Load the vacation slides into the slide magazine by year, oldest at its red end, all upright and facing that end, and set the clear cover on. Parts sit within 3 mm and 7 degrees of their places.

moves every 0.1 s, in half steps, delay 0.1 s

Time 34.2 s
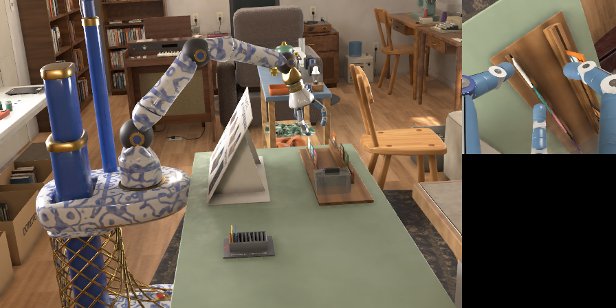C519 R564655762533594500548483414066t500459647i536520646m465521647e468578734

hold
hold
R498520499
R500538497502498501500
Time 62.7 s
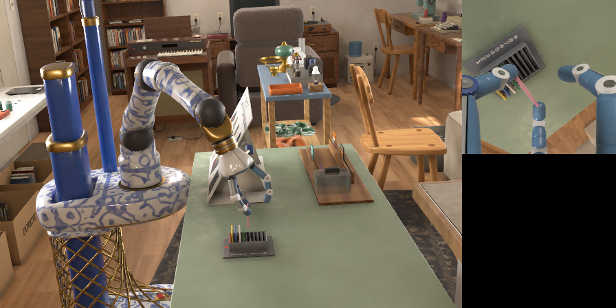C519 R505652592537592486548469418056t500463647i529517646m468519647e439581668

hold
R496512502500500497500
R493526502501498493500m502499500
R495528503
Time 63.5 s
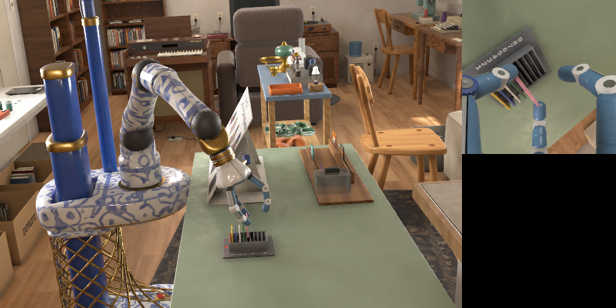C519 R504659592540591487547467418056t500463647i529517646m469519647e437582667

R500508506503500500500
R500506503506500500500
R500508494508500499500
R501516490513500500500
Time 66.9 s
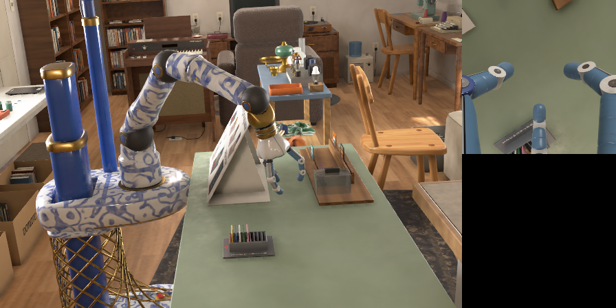C519 R529654635528596509550493414066t500459647i535521647m465521647e451578680

R546492594
R545492593503500497500
R544492594502500494500
R541490594501500490500
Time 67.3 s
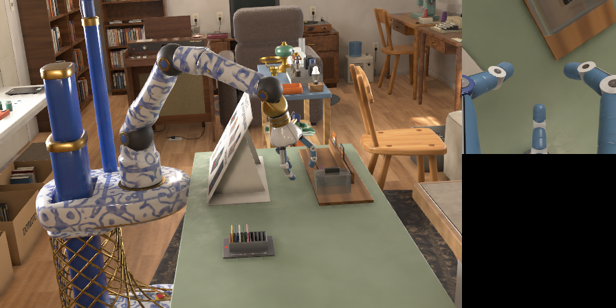C519 R540652656529595510550494414066t500459647i535521647m465521647e453575688

R539490596499500489500
R538492597499500489500
R537494596498502487500
R535494595499502486500
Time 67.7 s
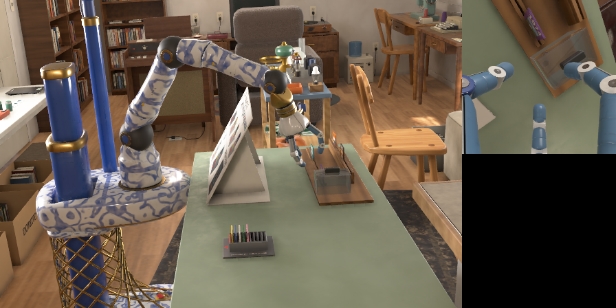C519 R550650680538592508549488413066t500459647i535521647m465521647e453570700

R534492596497502485500
R534494596497502485500
R534494599497500485500
R534494599497502485500
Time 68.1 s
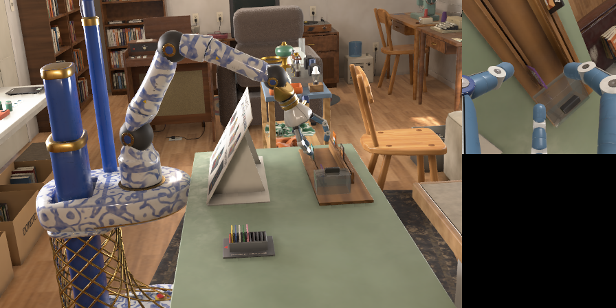C519 R559649702548588506546481413066t500459647i535521647m465521647e453567709

R533492598496502486500
R534492596496500486500
R535494598496500486500
R535496598496502489500
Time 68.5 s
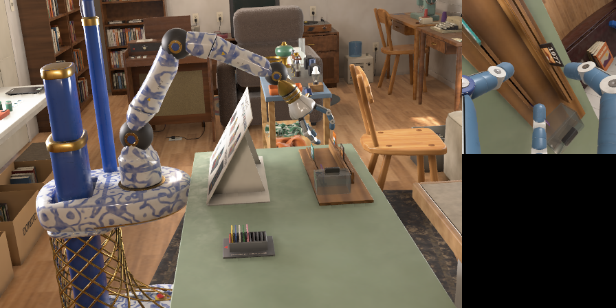C519 R566648721556583503543474413066t500459647i535521647m465521647e455567717

R534498596496502492500
R535504595498500493500
R531506584500500494500e526522540
R526508569498500496500e524520533
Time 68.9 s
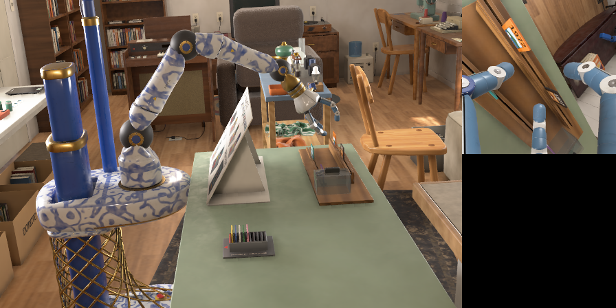C519 R574648742560580501541470414067t500459647i535521647m465521647e460571728

R519508552
R513506537
R509504521
R504502508
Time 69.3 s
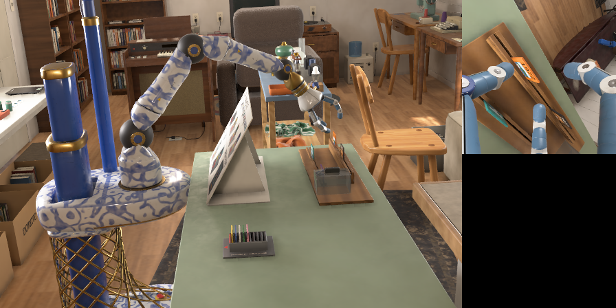C519 R579650752561579500540469414067t500459647i535521647m465521647e465575735

hold
hold
hold
R513512500501500498500
R527526499
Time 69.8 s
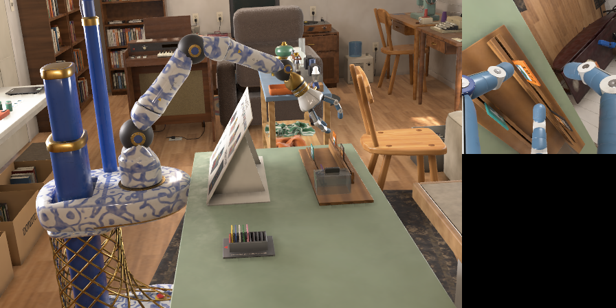C519 R579650753561579500540469414067t500459647i535521647m465521647e465575735

R528530500
R523524501
R516518500501498498500
R511514499
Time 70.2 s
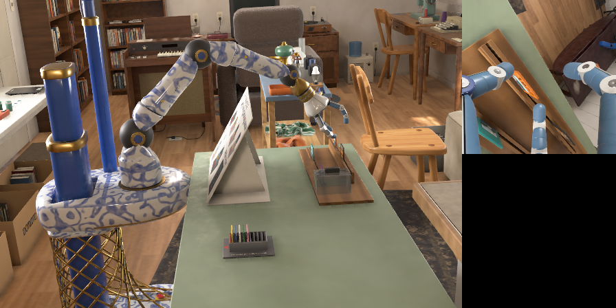C519 R584655753562579500540469414067t500459647i535521647m465521647e471580736

R506506500
hold
hold
Rt500503500i497498500m503498500
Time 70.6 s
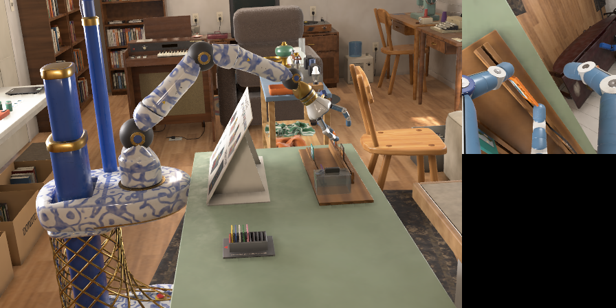C519 R586657753562578501541469414066t500459647i535521647m465521647e472581736

Rt500504499i495497499m505496499
Rt500516496i481489494m519488494
Rt500501500i498499500m502499500
R500496500t500509498i491494497m511493497
R500482500t500508498i497498499m508492497
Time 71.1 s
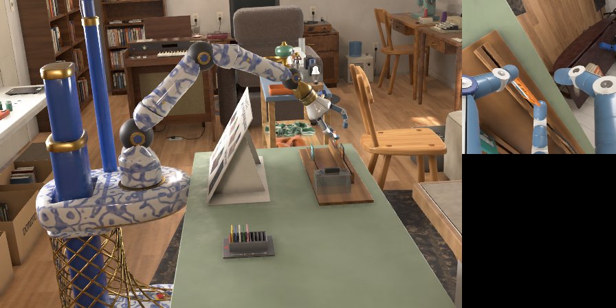C519 R586657753562578501541469414051t500463646i525515645m471519646e472581736

R500468494t500508499i496498499m507493498
R489460473500500503500t500505500i502501502m504493499
R477462447502500504500t500504500i504502502m501493500
R468472423503500505500t500503499i504502501m500494499
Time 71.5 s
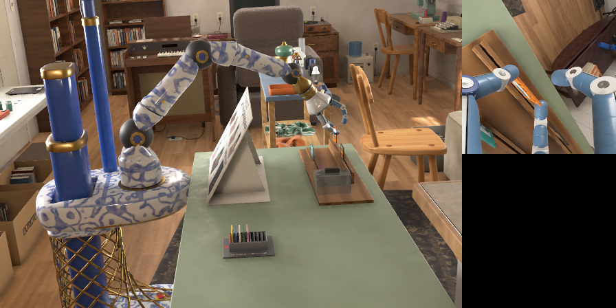C519 R585651750562579501541470414048t500464647i522513644m472519646e470579734

R464484409502498510500t500503499i504502501m501495499
R463494404504498511500t500502499i503502501m501497499
R462498400504498511500i503502501
R462500403502498510500
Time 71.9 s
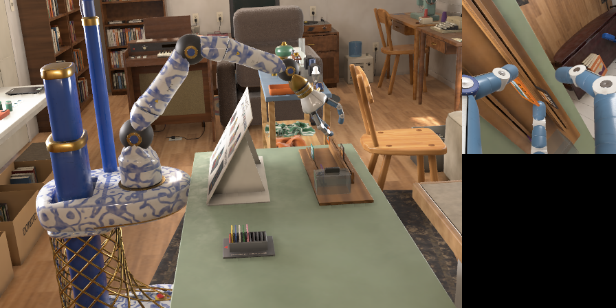C519 R577647731557582504543474413053t500464647i527515646m469518647e464573722

R462500403502498510500t500502500m502498500
R462500403501498511500
R462500403501498511500
R463500404502498510500
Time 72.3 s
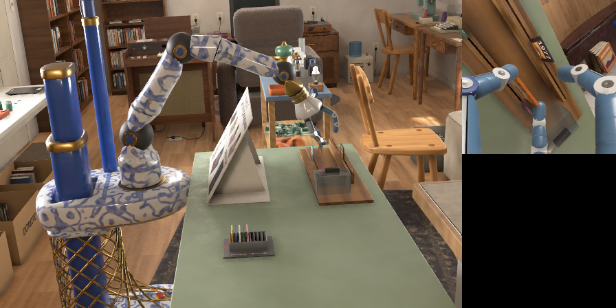C519 R566647707550586506547479414054t500464647i528516646m469519647e457570709

R462498403502498510500i501501500
R462498403499498510500
R461500404498498509500m501498499
R461500404499498507500
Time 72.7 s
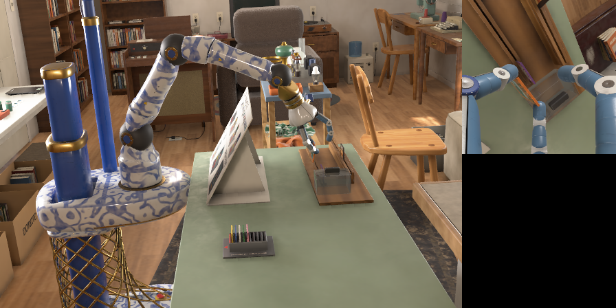C519 R559647688545589508549483415055t500464647i529517646m469519647e455570702

R461500404499498504500
R458500404497498503500t500501500
R456500406497498503500m502498500e484508460
R458502407497498500500
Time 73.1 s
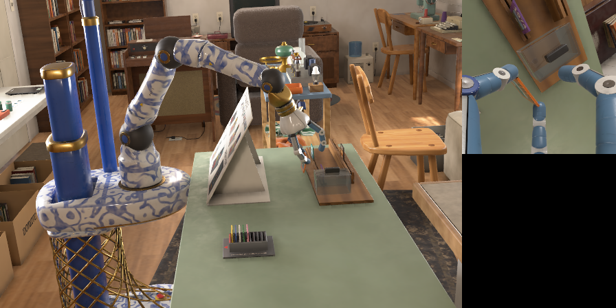C519 R548647664541591507551483416056t500464647i529517646m469519647e450571692

R455502407496500499500
R452500408494500498500
R449500408492500494500
R449500408492502491500
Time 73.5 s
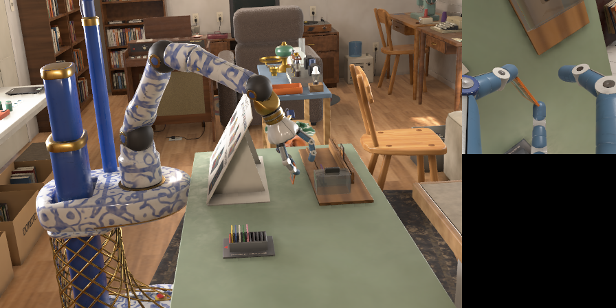C519 R539647646542591505552481417056t500463647i529517646m469519647e447572687

R450500411492502488500
R447500411490502484500
R443500410489504483500
R443502413489504483500
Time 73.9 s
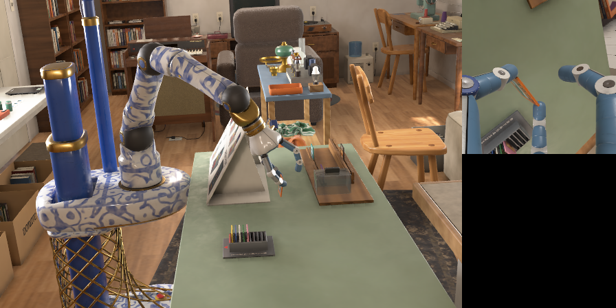C519 R527648626551586499549471418056t500463647i529517646m469519647e439572681

R443504413491504482500
R442506414493504484500
R446508418493502486500
R457512430495502491500
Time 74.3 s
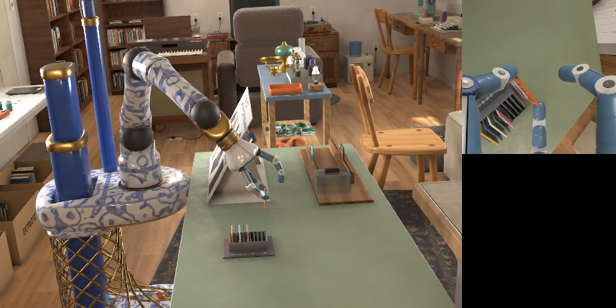C519 R513648604562578491541458419056t500463647i529517646m469519647e428576671

R465512445497502495500
R475508461497502497500
R483506473
R492504485
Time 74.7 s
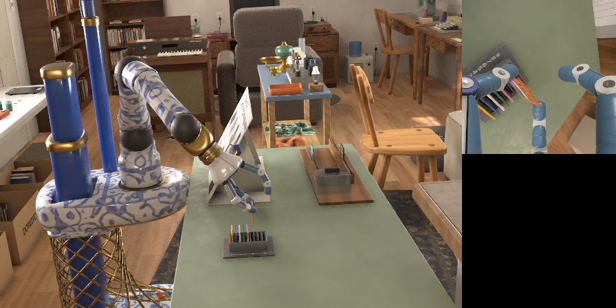C519 R507650594565575489539455420056t500463647i529517646m469519647e425579666

hold
hold
hold
R500500503501498498500
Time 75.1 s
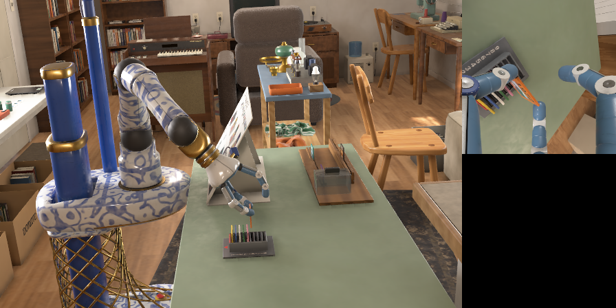C519 R505651592565575489539455420056t500463647i529517646m469519647e425580665

R500504506
R499512504
R500520503e492508491
R502526501
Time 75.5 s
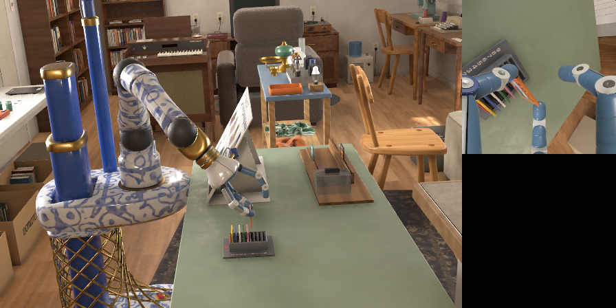C519 R505653593566575490539455420056t500463647i529517646m469519647e424581664

R500528500
R500524500
R500516500
R500512503502500501500
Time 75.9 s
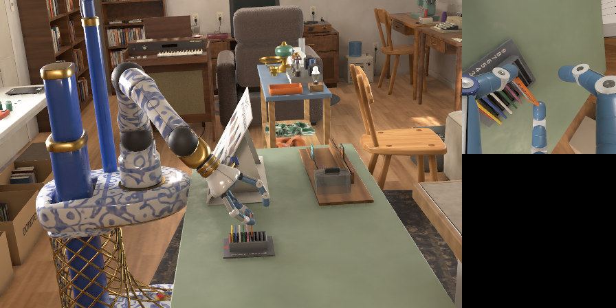C519 R506658592566575490539455420056t500463647i529517646m469519647e424583662

R500510506504500501500
R502508501506500500500
R500510494508500499500
R499516492513500500500
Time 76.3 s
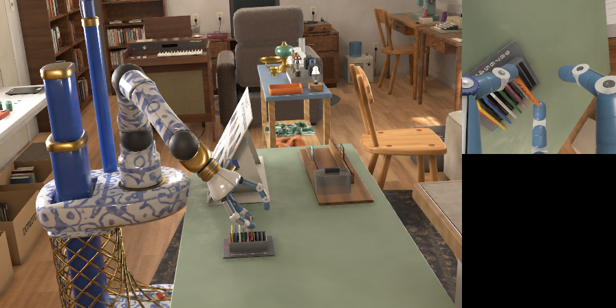C519 R506660593566575492539457419056t500463647i529517646m469519647e424584662

R499522489517500501500
R501520490516500500500
R501518493511500499500
hold
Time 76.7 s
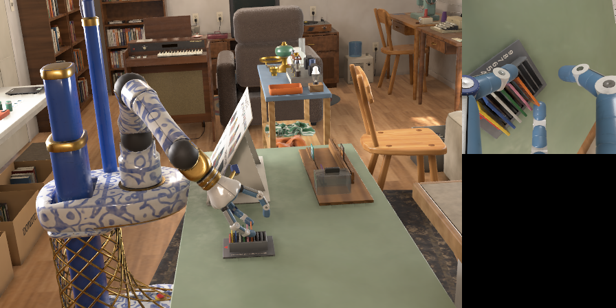C519 R506664591565576500540466415055t500463647i529517646m469519647e426590657

hold
hold
R500500500t500501500m501499500
Rt500501500m501500500
Rt500499500i501501500m499500500
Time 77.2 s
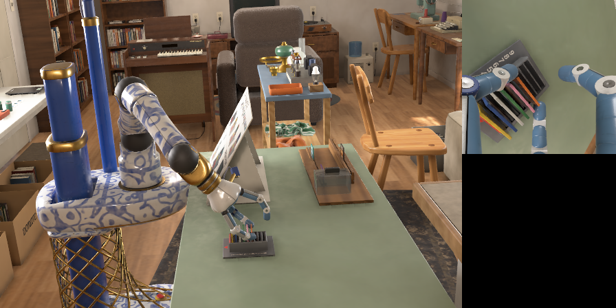C519 R506666591566575502539468414056t500463647i529517646m469519647e426591655

Rt500498500i502501500m498501500
Rt500497500i503502500m497501500
Rt500497500i503502500m497501500
Rt500492500i508504500m493504500
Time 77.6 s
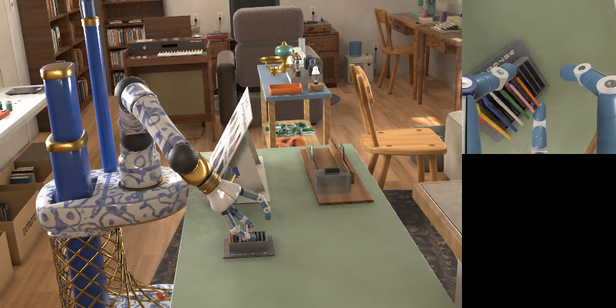C519 R506666591566575502539468414061t500460647i532519646m466520647e426591656

Rt500488499i512506500m489506499
Rt500489499i511506500m490505499
Rm493503500
Ri504502500
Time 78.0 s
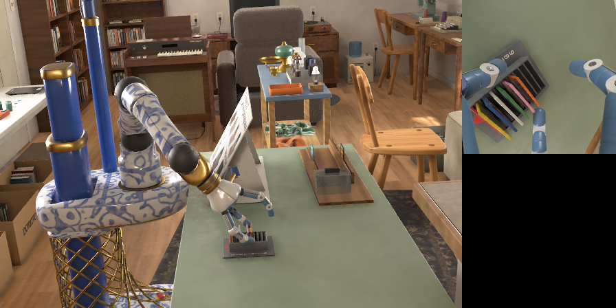C519 R506666591566575502539468414085t500449646i543525646m457525646e426591656

hold
R500490500
R500474500
R503454505
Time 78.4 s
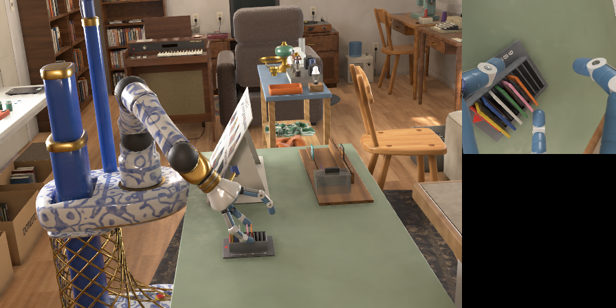C519 R506664591566575502539468414089t500448646i545526646m455526647e426591656

R508436515
R520430532
R535436558500500503500
R546452576500500506500
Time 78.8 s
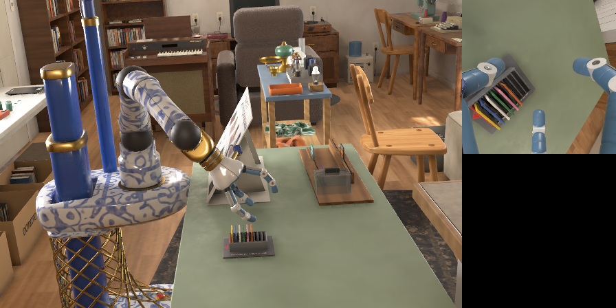C519 R509651596565576502539468414089t500448646i545526646m455526647e427585661

R553466586500500506500
R554480588501500508500
R556488589501498511500
R557492590500498513500
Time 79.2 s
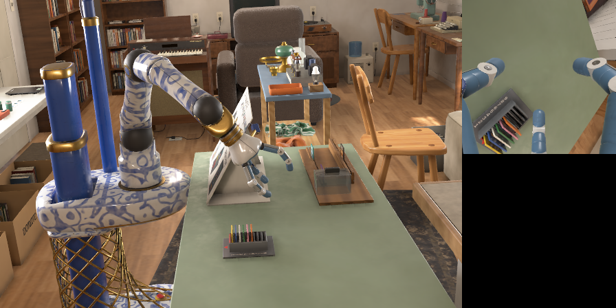C519 R522644617560580502541471414089t500448646i545526646m455526647e433574676

R556498589500500513500
R556500592500502513500
R557500590501500514500
R556500592500500516500
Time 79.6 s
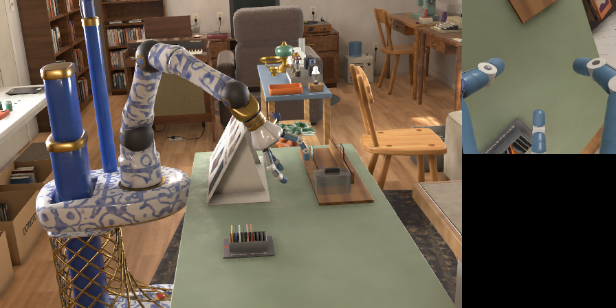C519 R533644635553585501543474414089t500448646i545526646m455526647e439571683

R556500589498500514500
R556500592500500513500
R557500590501500511500
R557500590499500510500
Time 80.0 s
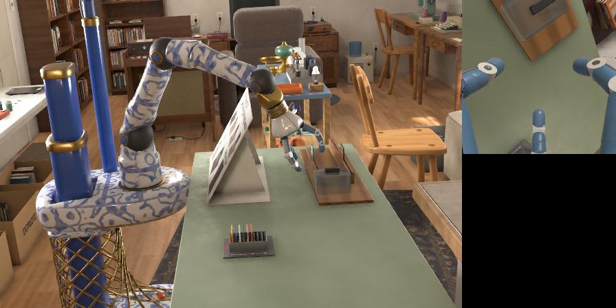C519 R546644655543590501546479413089t500448646i545526646m455526647e448570692

R555500590499500507500
R555500590499500504500
R553500589500500503500
R547500581e530512520
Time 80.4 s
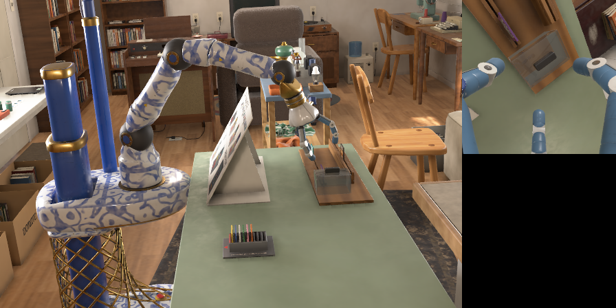C519 R560644677538593500546481413089t500448646i545526646m455526647e459574700

R537500565500500500500
R527500546
R520498535
R512500523
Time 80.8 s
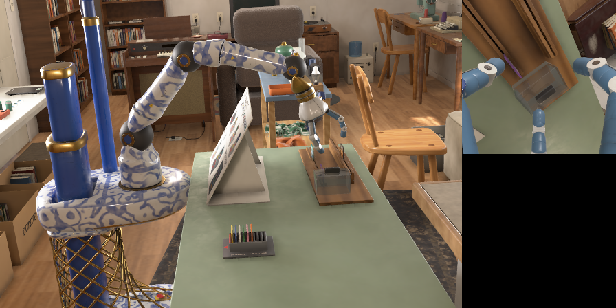C519 R566644689538593500546481413089t500448646i545526646m455526647e464576704

hold
hold
hold
R500498500
B500496500
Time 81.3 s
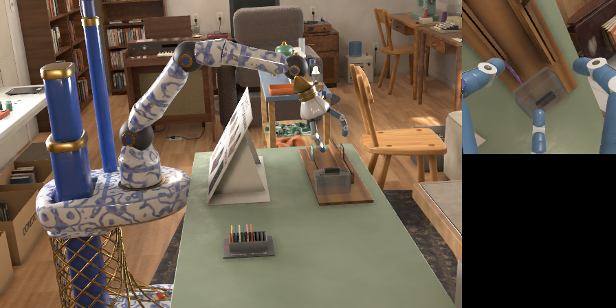C519 R567644690538593500546481413089t500448646i545526646m455526647e464576704

B499486500
B498474500
B497466500
B497464499
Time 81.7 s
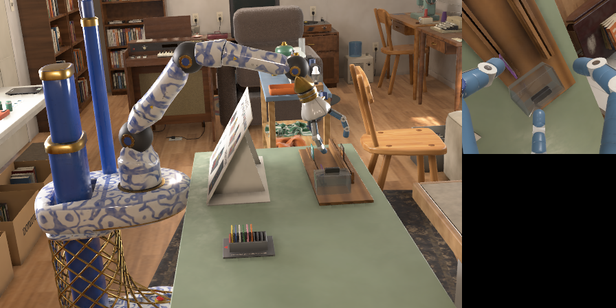C519 R567644684538593500546481413089t500448646i545526646m455526647e464576698

B497467500
B498476500
hold
hold
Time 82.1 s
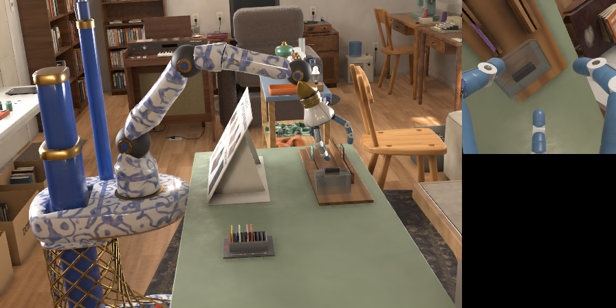C519 R567644669538593500546481413089t500448646i545526646m455526647e465576684

hold
R500500497
hold
hold
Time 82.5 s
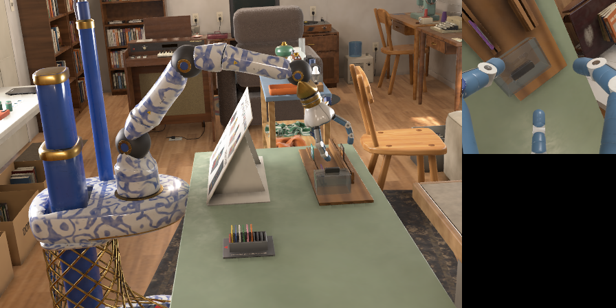C519 R567644669538593500546481413089t500448646i545526646m455526647e465576684

hold
R499510502
R498522506
R499524504
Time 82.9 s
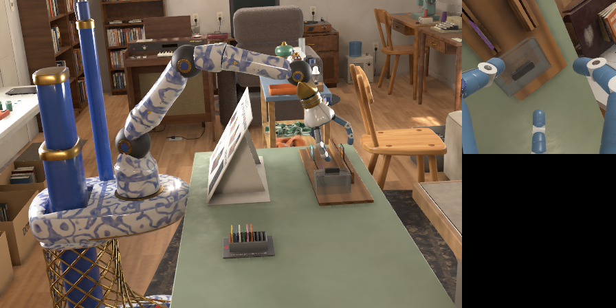C519 R567645669538593500546481413089t500448646i545526646m455526647e465576684

R499522502
R500514500
hold
hold
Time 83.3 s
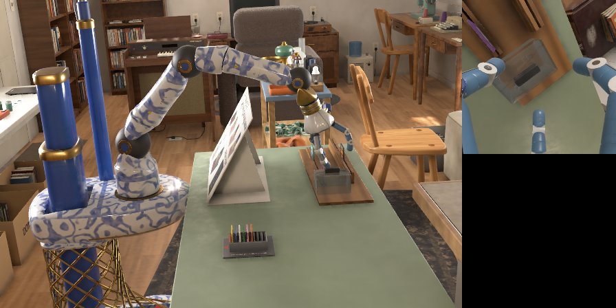C519 R567650670538593500546481413089t500448646i545526646m455526647e465576684

hold
R510524501
R518548500499500502500
R518554500
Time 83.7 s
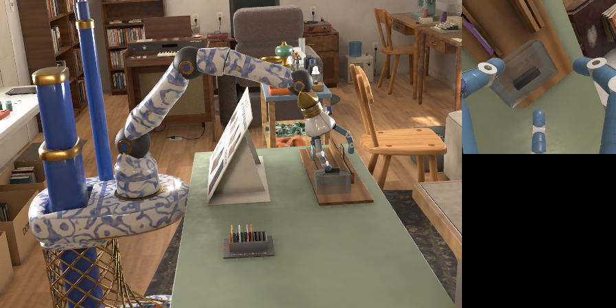C519 R569654670538593500546481413089t500448646i545526646m455526647e466577684

R513544500
R508534499
R506526500
R502514501
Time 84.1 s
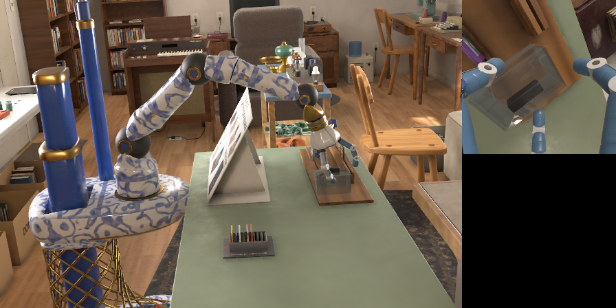C519 R572663670537593500546481413089t500448646i545526646m455526647e471582683

hold
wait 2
Rt500505500i495498500m504498499
hold
Rt500505500i496498500m504498500
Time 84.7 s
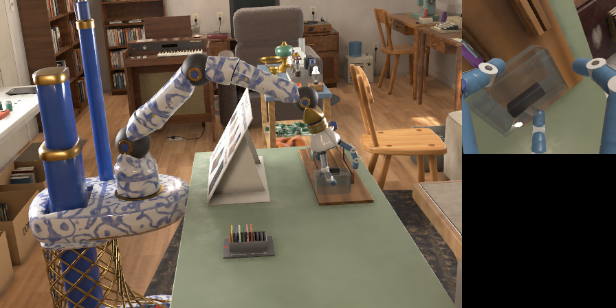C519 R572664670537593500546481413084t500450646i543525646m456525646e472582683

Rt500501500i500499500m501500500
Rt500510499i488493498m512493499
Rt500523495i472484492m528484492
Rt500534489i460477482m540477482
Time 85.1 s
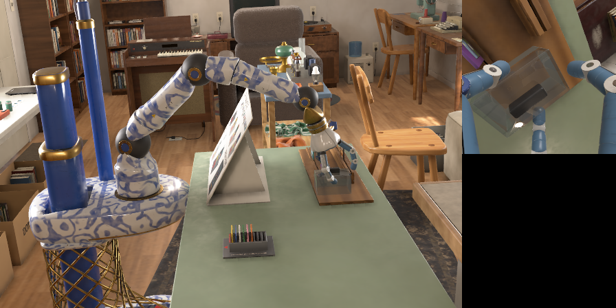C519 R572664670537593500546481413070t500455646i535520646m462523646e472582683

Rt500499501i509505502m496498501
Rt500496501i523513507
Rt500496501i530517508m491494501
Ri514508502m495496500
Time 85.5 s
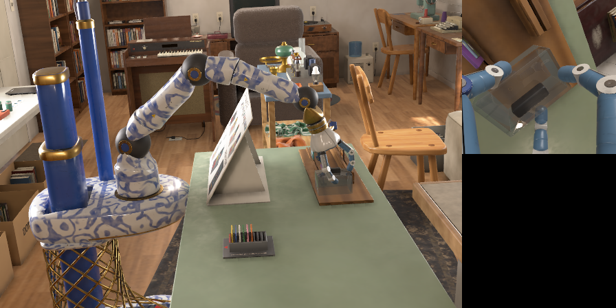C519 R572664670537593500546481413071t500455647i534520646m462524647e472582683

Ri502501500m497496500
R500494494t500502500i497498499m502497499
R502486486t500512498i484491497m516492497
R504484477t500522495i474485493m529487492
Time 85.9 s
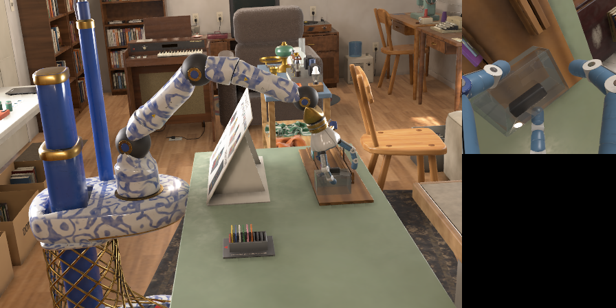C519 R572663669537593500547481414073t500455647i537521646m461522646e472582682

R505494470t500523494i476486492m528485491
R502504473t500515497i493496498m515484495
R502512486t500509498i509506504m503482498
R500510494t500506499i515509506m499483499
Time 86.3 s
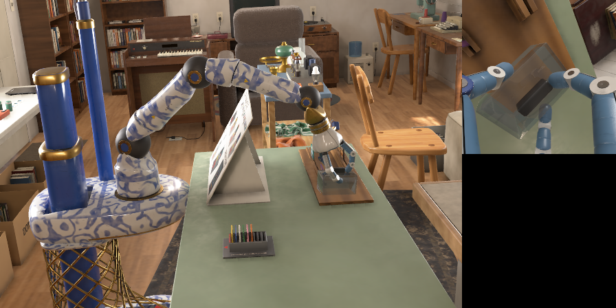C519 R572663663537593500547481414056t500458646i521512642m469527646e472584680

R500504497t500504499i514509504m498487499
Rt500503499i509505501m500492499
Rt500503500i505503500m501495499
Rt500502500i504502500m502497500
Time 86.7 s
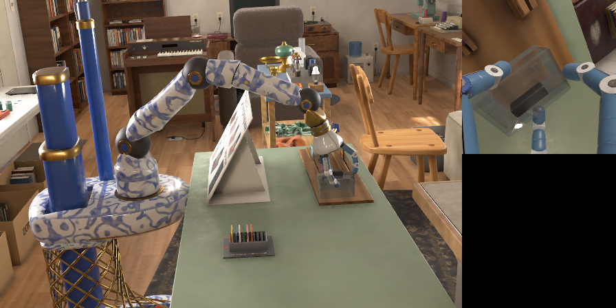C519 R572664663537593500546481413071t500455646i535520646m461522647e472584680

Rt500501500i501500500m501498500
Rt500501500i498499500m501500500
Rt500499500i498499500m500501500
Rt500498500i499500500m499501500
Rt500498500i502501500m498501500
Rt500497500i503502500m498501500
